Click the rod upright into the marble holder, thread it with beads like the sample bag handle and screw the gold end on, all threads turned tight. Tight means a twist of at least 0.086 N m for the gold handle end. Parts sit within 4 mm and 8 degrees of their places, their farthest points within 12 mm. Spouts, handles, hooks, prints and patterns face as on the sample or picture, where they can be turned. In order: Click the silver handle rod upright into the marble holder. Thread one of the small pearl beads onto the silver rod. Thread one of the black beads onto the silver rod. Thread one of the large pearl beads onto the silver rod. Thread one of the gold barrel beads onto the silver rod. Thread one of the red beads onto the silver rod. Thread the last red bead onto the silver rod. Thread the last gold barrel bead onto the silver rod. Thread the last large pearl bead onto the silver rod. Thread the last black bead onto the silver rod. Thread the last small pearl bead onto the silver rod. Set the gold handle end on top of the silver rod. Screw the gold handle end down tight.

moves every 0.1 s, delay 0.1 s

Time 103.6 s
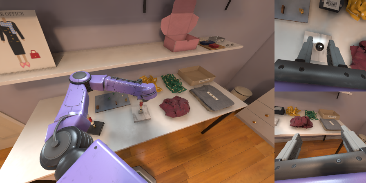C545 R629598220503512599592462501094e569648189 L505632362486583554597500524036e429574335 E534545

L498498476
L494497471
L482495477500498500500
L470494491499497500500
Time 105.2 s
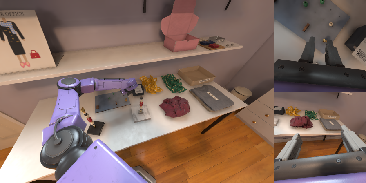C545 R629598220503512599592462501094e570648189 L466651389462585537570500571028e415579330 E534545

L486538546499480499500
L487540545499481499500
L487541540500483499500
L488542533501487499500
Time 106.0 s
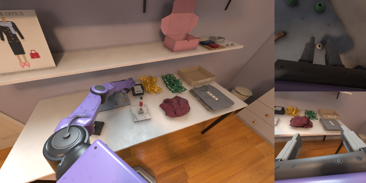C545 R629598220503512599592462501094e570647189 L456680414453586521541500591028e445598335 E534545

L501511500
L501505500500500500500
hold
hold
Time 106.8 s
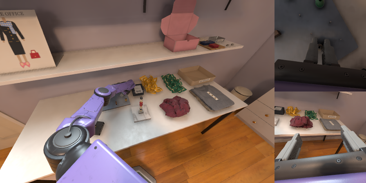C545 R629598220503512599592462501094e570648189 L456682414453586521541500591015e447600335 E534545

hold
L500499500
L501492500
L501483499
L503470493500503500500
L504461484500507500500
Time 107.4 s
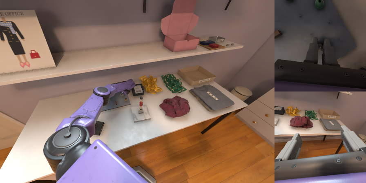C545 R629598220503512599592462502094e570647189 L456680414453586521541500591015e445598335 E534545

L509456471500512500500
L513456459500517500500
L517458452499520500500
L518459449499521501500
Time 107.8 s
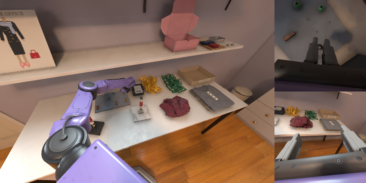C545 R629598220503512599592462502094e570647189 L459666406456586528553499585015e429587335 E534545

L520459449499520501500
L522460449499520500500
L523460449499520500500e476489486
L525461449499520500500e480492488
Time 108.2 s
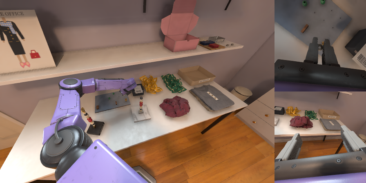C545 R629598220503512599592462502094e570648189 L466651388465586538572499569015e415580330 E534545

L527461450500519501500
L530463451500518501500
L534464452500517501500
L538467453499516500500
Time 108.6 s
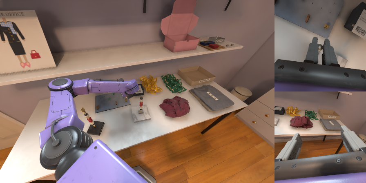C545 R629598220503512599592462501094e569648189 L476638370474585545586499550015e409577327 E534545

L544471457499514500500
L550475461499511500500
L554478469499510500500
L555481477500509500500
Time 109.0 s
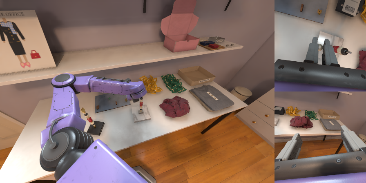C545 R629598220503512599592462501094e569648189 L490627354482586549594500535015e416572330 E534545

L545486488500508500500
L532491497500506500500
L516496502
hold
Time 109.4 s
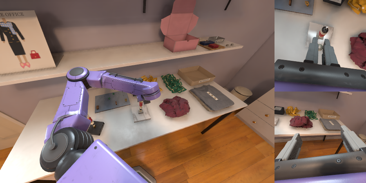C545 R629599220503512599592462501094e569648189 L506622349486586550597500525015e431568335 E534545

L501500501
hold
hold
L499500506
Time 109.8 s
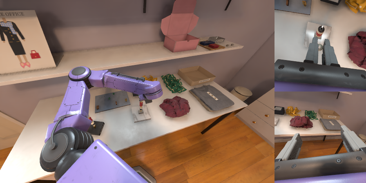C545 R629598220503512599592462501094e569648189 L508621349487586550597500524015e433568336 E534545

L497500512
L494500520
L493500524e489506498
L493500527
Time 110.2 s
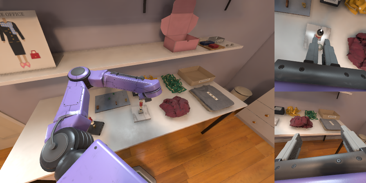C545 R629598220503512599592462501094e569648189 L507621353487586550597500524015e431568335 E534545

L494500525
L495502518
L497505509
L499507503
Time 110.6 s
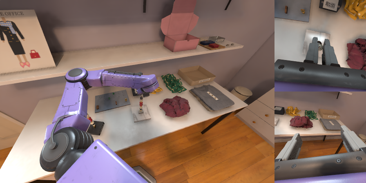C545 R629598220503512599592462502094e570647189 L505621362487586550597500524015e428570335 E534545

L500508501
L500509500
L500511500
L500511500
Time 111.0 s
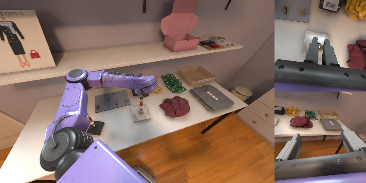C545 R629598220503512599592462501094e570647189 L505624362487586550597500524015e428571335 E534545

L500510500
hold
L500503500500501500517
hold
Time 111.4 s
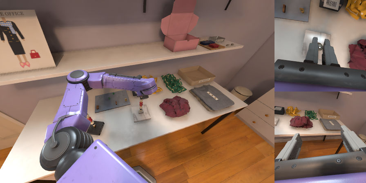C545 R629598220503512599592462501094e570647189 L505627362487586550597500524015e428572335 E534545

hold
hold
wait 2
L500499493
L500499485
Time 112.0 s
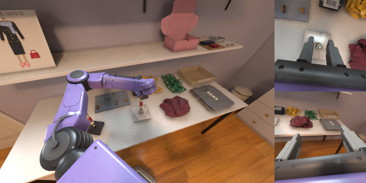C545 R629598220503512599592462501094e570647189 L505627362488586550597500523032e428572335 E534545

L497498474
L491497469499500500500
L476495476498499499500
L462496490497500499500
